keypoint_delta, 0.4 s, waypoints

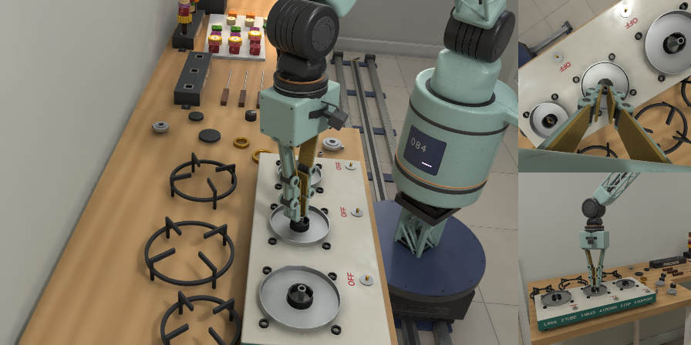R 114 642 784, 8 99 -7, -69 0 -73, 11. Base. Camera 743, 4 59 81, 100 -7 0

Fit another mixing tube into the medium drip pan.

R500500500508499508492499492 B500500500
